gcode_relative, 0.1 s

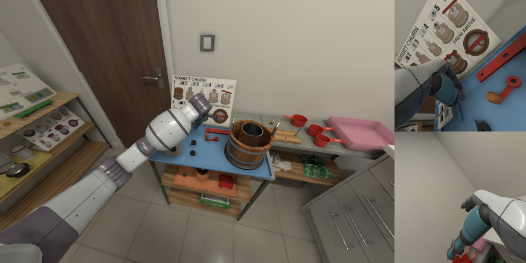R 458 -625 472, 94 29 -19, 34 -89 30, 119, tips 21 -14 152, 30 130 154, 6 130 155. L 826 123 68, 1 26 -97, -100 0 -1, 0, tips 21 -46 153, 25 -71 155, 9 -55 80. Base. Head 10 43. Camera 220 14 590, 72 13 -68, 17 -99 0

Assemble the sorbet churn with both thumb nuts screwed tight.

T2 G91 G1 X-0.1 Y8.6 Z20.0 A1.4 B0.0 C0.0 S0.0
